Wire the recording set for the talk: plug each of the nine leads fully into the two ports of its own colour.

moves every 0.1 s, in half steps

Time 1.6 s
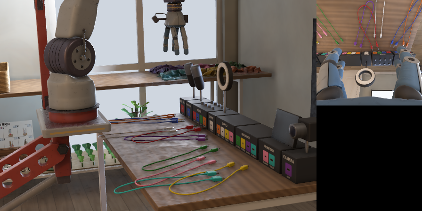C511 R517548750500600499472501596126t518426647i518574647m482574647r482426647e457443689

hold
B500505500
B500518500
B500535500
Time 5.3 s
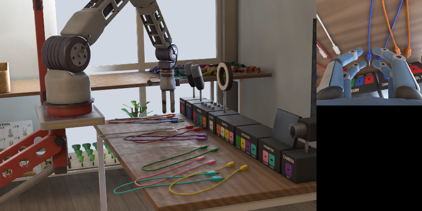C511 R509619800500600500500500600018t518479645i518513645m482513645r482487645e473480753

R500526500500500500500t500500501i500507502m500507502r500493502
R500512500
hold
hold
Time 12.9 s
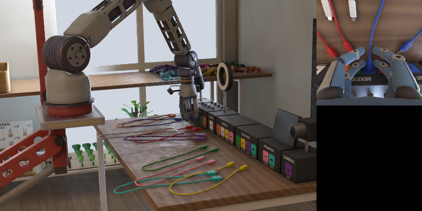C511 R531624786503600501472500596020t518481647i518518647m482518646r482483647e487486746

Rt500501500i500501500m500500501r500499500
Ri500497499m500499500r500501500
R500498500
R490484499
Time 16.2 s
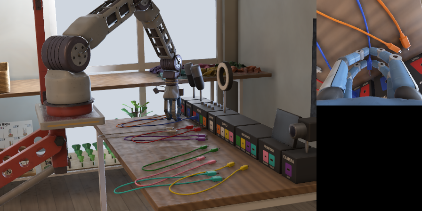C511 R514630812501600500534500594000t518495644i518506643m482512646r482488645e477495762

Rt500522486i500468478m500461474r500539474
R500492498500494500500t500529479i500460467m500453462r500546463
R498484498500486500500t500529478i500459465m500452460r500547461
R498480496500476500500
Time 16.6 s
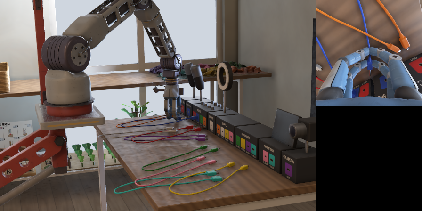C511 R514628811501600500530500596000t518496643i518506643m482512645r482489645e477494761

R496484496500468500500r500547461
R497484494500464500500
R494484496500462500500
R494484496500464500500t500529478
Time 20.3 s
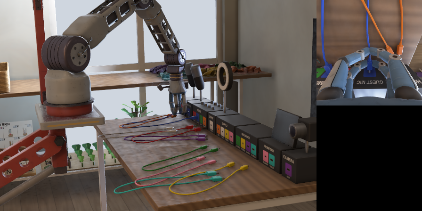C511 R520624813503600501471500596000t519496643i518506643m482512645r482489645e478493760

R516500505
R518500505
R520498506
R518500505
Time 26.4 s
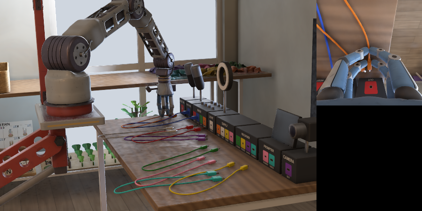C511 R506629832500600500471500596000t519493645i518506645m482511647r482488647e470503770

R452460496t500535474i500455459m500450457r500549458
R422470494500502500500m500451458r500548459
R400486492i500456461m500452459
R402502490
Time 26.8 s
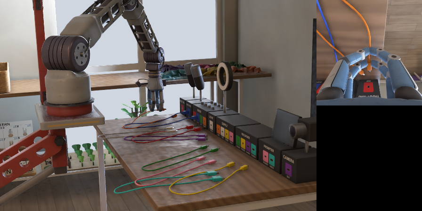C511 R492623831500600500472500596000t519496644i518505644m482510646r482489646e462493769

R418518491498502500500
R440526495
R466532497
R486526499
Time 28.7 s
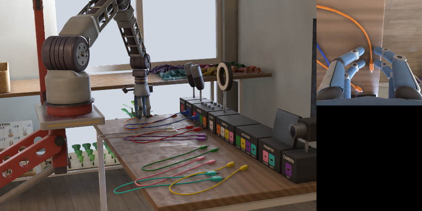C511 R479629829500600500472500596021t519481646i518518647m482519647r482481647e456494772

Rm500499500
hold
hold
hold
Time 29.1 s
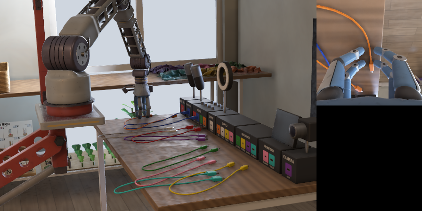C511 R479629829500600500472500596021t519481646i518518647m482519647r482482647e456494772

R503500492502490500500
R505500486502478500500
R507500483500468500500
R507500485500466500500
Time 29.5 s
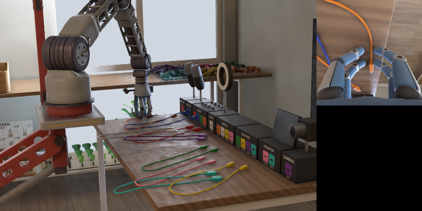C511 R480629827500600500461500592021t519481646i518518647m482519647r482482647e457493771

R507500485500470500500
R507498487500476500500
hold
R502500496
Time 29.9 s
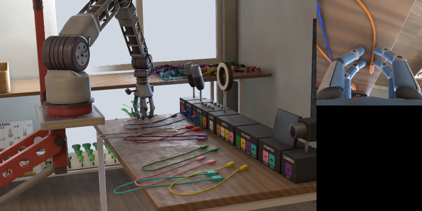C511 R481629825500600500446500584021t519481646i518519647m482518647r482482647e458492770

hold
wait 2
R500480498
R502458494t500499500i500501500m500502500r500498500
R516438477
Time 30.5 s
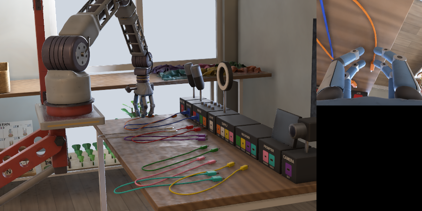C511 R481626824500600500446500584021t519481646i518519647m482519647r482482647e457489769

R536438457
R554456430i500501500
R567480413
R572496402
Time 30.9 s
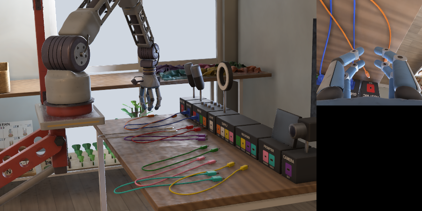C511 R491617812500600501446499584023t519481647i518520647m482520647r482480647e462479760

R574500402
R574500402
R574500402
R574500402
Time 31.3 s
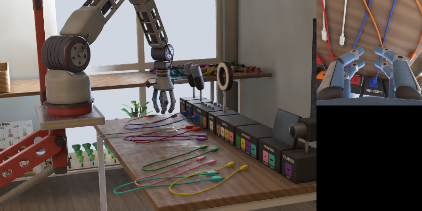C511 R506616792500600501446499584023t519480647i518520647m482520647r482480647e472475749

R574500404498500498500
R574500404
R572500404
R570504409
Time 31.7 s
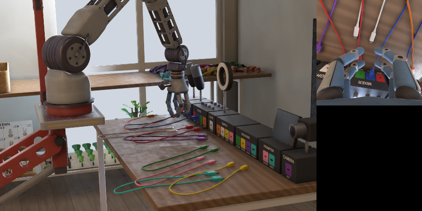C511 R521616772500600500446500584023t519480647i518520647m482520647r482480647e482473738

R563508417
R552518434
R538528451
R520532474
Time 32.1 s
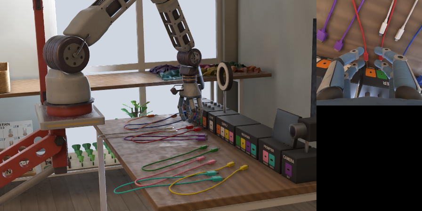C511 R531620759500600500446500584023t519480647i518520647m482520647r482480647e490475731

R507526489
R500516500
hold
hold
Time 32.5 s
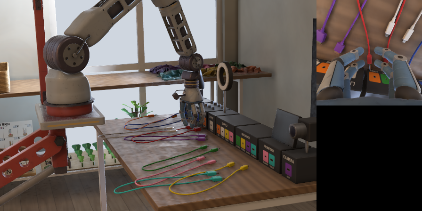C511 R532624757500600500446500584023t519480647i518520647m482520647r482480647e492478731

R500498500
hold
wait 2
R498512500
R496524500t500502500i500498500m500498500r500502500
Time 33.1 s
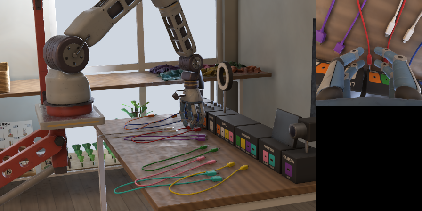C511 R532625757500600500446500584023t519480647i518520647m482520647r482480647e492478731

R496530498t500505500i500495500m500495500r500505500
R498526500500498500500i500495500r500505500
R500520500t500505500i500495500m500495500r500505500
R500512500t500505500i500495500m500495500r500505500
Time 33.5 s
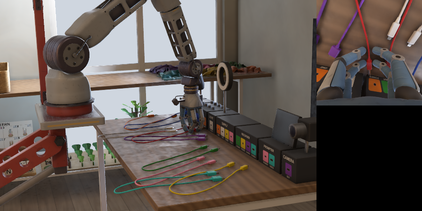C511 R531630757500600500445500584013t519486646i518515647m482515647r482485647e495482733

Rt500505500i500495500m500495500r500505500
R500504500t500503499i500495498m500495498r500505498
R500504500t500511494i500481491m500481491r500520491
Rt500519488i500471482m500469481r500531481
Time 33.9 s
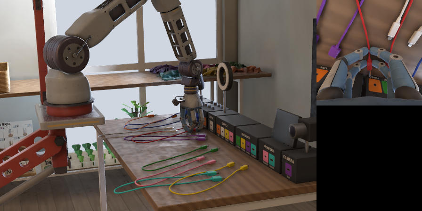C511 R532630757500600500445500584001t519492645i518508645m482513646r482488646e495482733

Rt500520489i500472483m500467481r500533481
R498496500t500527483i500462473m500458471r500542470
R494480500t499533477i500456463m500452461r500548461
R488460503500502500500i500455462m500451460r500549459
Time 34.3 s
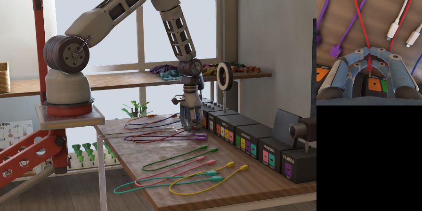C511 R531629757500600500445500584000t519493644i518508644m482512645r482489645e494481733

R479442514500508500500r500549460
R469440536500512500500t499532476i500459466
R462454567500518500500
R457474589500524502500
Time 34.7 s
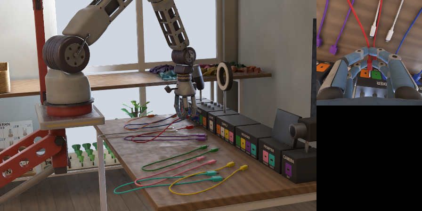C511 R524617766501600500454500589000t519493645i518505643m482512645r482489645e486473734

R456490601500526502500
R458498601500524500500
R462506595502522500500
R471514580502518500500
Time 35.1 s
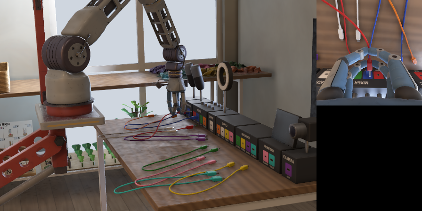C511 R516617786500600500469500595000t519493645i518504642m482512645r482489645e479476745

R483524559502512502500
R491532539
R500532520
R505524508
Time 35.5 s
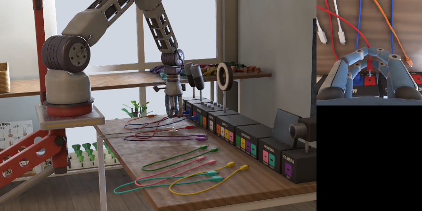C511 R515623793500600500472500596000t519493645i518504642m482512645r482489645e479482751

R512512503
R512504503
R512500503
R508500503
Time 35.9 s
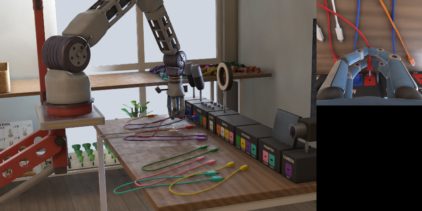C511 R517624793500600500472500596000t519493645i518504642m482512645r482489645e480484751

R506500502
R504500500
hold
hold
hold
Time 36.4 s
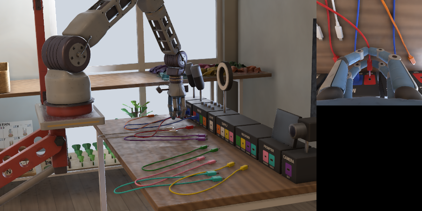C511 R518624793500600500472499596000t519493645i518504642m482512645r482489645e480484751

R502500500500500498500
R504500500
R506500500500498496500
R508500501
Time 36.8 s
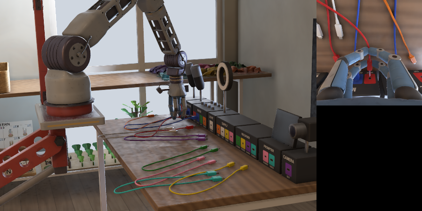C511 R519624793502600501472500596000t519493645i518504642m482512645r482489645e480484751

R510500501
R512500501
R512500503
R510500503
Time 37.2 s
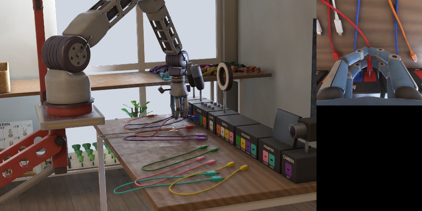C511 R521624794502600501472500596000t519493645i518504642m482512645r482489645e481485751

R510500503
R510500503
R512500503
R512500503
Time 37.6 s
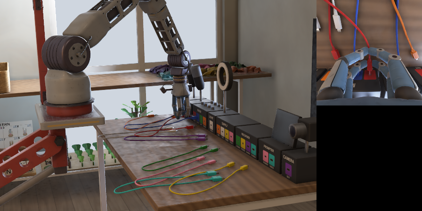C511 R523624794502600501471500596000t519493645i518504642m482512645r482489645e482486751

R512500503
R514500505500500498500
R516498505
R516498503
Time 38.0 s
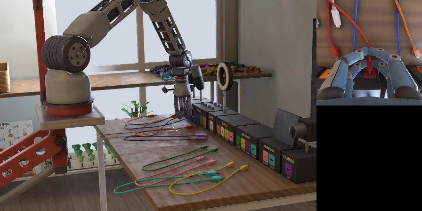C511 R525624795502600500471500596000t519493645i518504642m482512645r482489645e483487751

R514498503
R518500505
R520500506
R522498506
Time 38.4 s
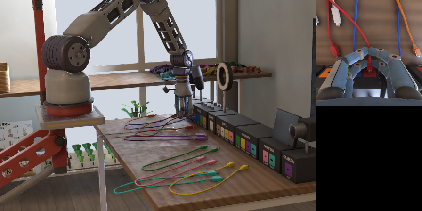C511 R526624795502600500471501596000t519493645i518504642m482512645r482489645e483488751

R525500508
R520500506
R520500506
R520500506
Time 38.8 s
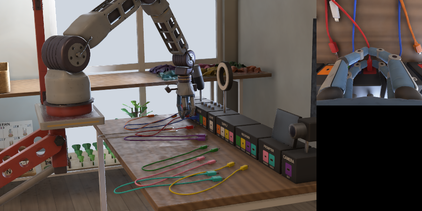C511 R528624796502600500471501596000t519493645i518504642m482512645r482489645e484489751

R523500508
R527500508
R531500509
R500500500502500498500
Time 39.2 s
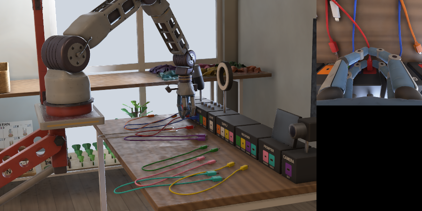C511 R528624796501600499471501596000t519493645i518504642m482512645r482490645e485490752

hold
hold
R504502500
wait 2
R502500500t499530479i500463471m500454465r500545465
R500500500t499516491i500479488m500470484r500528484
Rt499498500i500502501m500494498r500504498
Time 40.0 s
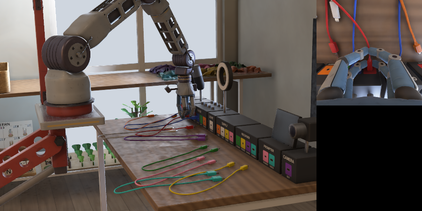C511 R528624796502600500471500596000t519492645i518504642m482512645r482489645e484489751

R502500500t499491501i500512504m500504501r500494501
R502502500t499492501i500515505m500505501r500494501
Ri500516505r500495501
Rt500498501i500506502r500496501
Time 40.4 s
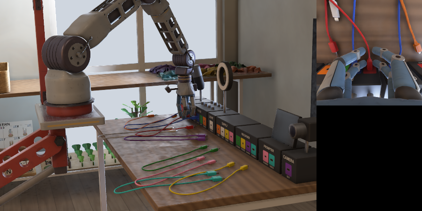C511 R528624796502600500471500596017t518483647i518517647m482516647r482485646e484489751

Ri500501500m500501500r500496501
Ri500498499r500495501
R494492496i500498499m500499500
R485478491
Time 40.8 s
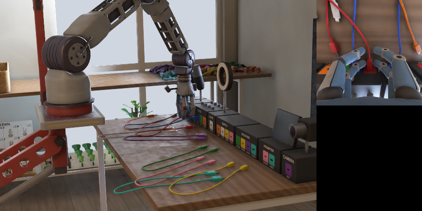C511 R527623795502600500471501596018t518483647i518517647m482517647r482483646e484488751

R479466468t500497500i500502500m500503500r500492501
R481464438500498500500r500497500
R489474411500496502500r500499500
R496490401
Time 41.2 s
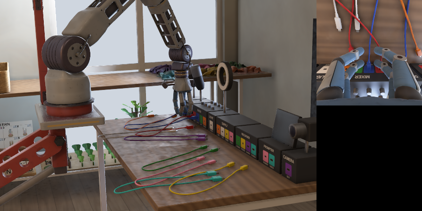C511 R524617785502600500470500595022t518481647i518519647m482520647r482478647e482479744

R503508408500496502500i500501500
R504522428500498502500r500501500
R504530454
R502530480
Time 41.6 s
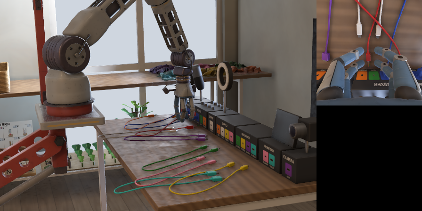C511 R525621770500600501468499595023t518481647i518520647m482520647r482480647e486477738

R500522494
R500512500
hold
hold
R498512500500498500500
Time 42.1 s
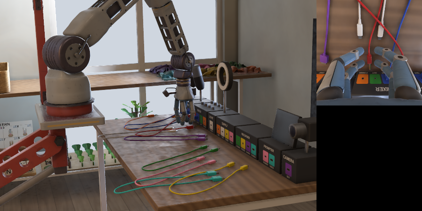C511 R525624769500600500468500595023t518481647i518520647m482520647r482480647e487478739

R496522498t500503500i500498500m500498500r500502500
R496530498t500506500i500495500m500495500r500506500
R498526500
R500520500t500506500i500495500m500495500r500506500
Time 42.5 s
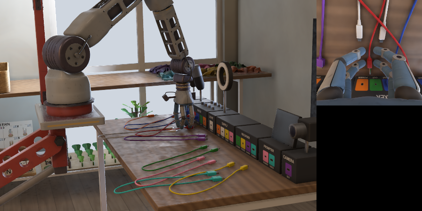C511 R524628769500600500468500595015t518485647i518517647m482517647r482484647e489482740

R500512500t500505500i500495500m500495500r500506500
Ri500495500m500495500
Rt500508496i500489495m500489495r500511495
Rt500516491i500477488m500476487r500524487
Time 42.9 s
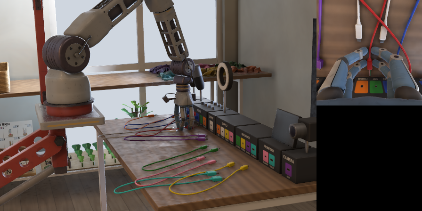C511 R524629769500600500468500595004t518491646i518511646m482514647r482487647e489483740

Rt500520489i500473484m500470483r500530483
Rt500512495i500483492m500479491r500521491
R500494500t500521489i500471483m500467481r500533481
R498478500t500531479i500457467m500454465r500546465
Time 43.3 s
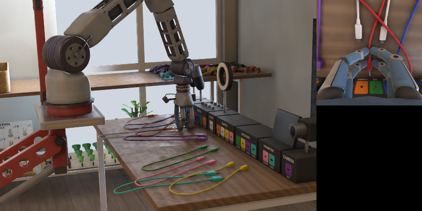C511 R524630769501600500468500595000t518493645i518509645m482513646r482489646e489483741

R495456508t500534475i500454461m500450459r500549459
R490438527r500549459
R484438553
R473458580500502502500
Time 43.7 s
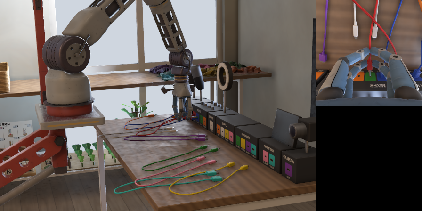C511 R522619774501600501468500595000t518494645i518509645m482512646r482490646e484476740

R466480600
R463494609500502500500
R461498609500502500500
R461500609500504500500
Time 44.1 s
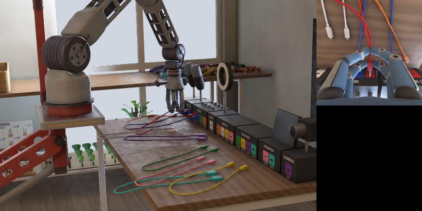C511 R515617795500600500469500595000t518494645i518509645m482512646r482490646e477479750

R461498611
R461500609502502500500
R463502607502502500500
R468504602
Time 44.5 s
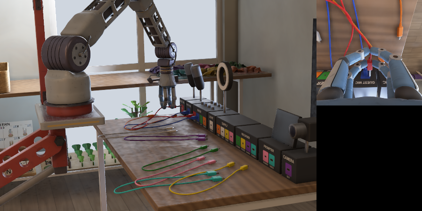C511 R508617817500600500471500596000t518494645i518509645m482512646r482490646e470486760

R473512590500502500500
R482524569
R492532548
R500532524
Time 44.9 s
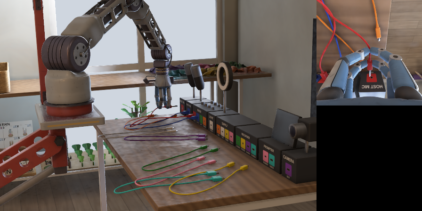C511 R504621831500600499472501596000t518494645i518509645m482512646r482490646e468497768

R505524510
R510514503502500500500
R512504503
R512500503
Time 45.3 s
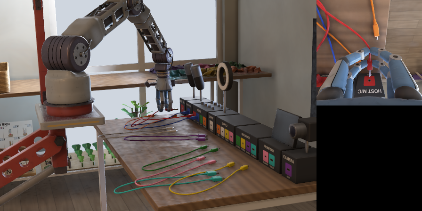C511 R505624833500600500472500596000t518494645i518509645m482512646r482490646e469500769

R510500503
hold
R504500500
R502500500
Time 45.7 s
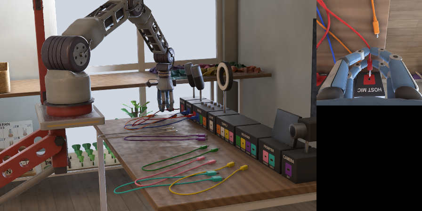C511 R506624833500600500472500596000t518494645i518509645m482512646r482490646e469501769

hold
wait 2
R502500500
R506500498500498498500
R510502499500498496500
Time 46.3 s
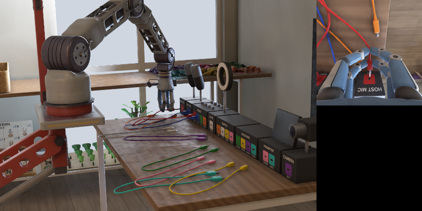C511 R507624833500600500472500596000t518494645i518509645m482512646r482490646e470501769

R510500499
R510500501500500498500
R512500503
R512500503
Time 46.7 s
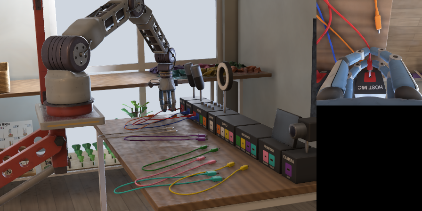C511 R509624833502600501471500596000t518494645i518509645m482512646r482490646e470502769

R512500503
R512498503
R512500503
R512500503
